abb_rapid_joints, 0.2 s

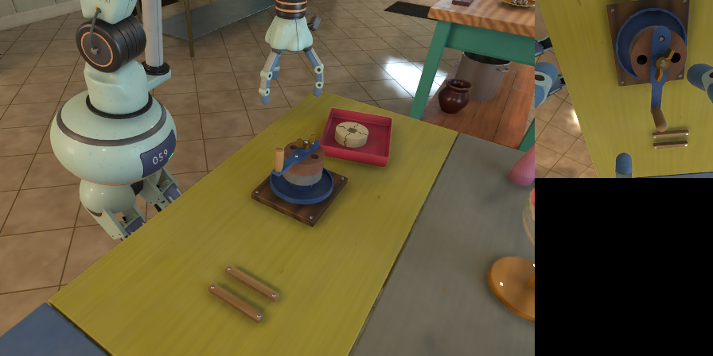R joints -8 4 109 -2 59 54, 401 52 272, 0 -1 -100, 70 -71 1, 122, tips 0 -71 148, 59 34 148, -60 34 148. Torso joints 269. Base. Camera 679 -655 638, -31 70 -64, 90 43 3
MoveAbsJ [-7.9,4.2,109.2,-1.9,58.5,54.0], vmax, fine, tool0;
g_MoveTo 122.3;
Set_thumb [0.0,-70.8,147.6];
Set_index [58.8,34.0,147.6];
Set_middle [-59.5,34.3,147.7];
Set_torso [269.2];
Set_base [0.0,0.0,0.0];

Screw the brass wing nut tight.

MoveAbsJ [-9.0,-0.2,112.1,-1.8,60.6,49.5], vmax, fine, tool0;
g_MoveTo 142.1;
Set_thumb [0.0,-81.8,146.1];
Set_index [70.7,41.0,146.1];
Set_middle [-71.0,40.9,146.2];
Set_base [0.2,-0.1,0.0];
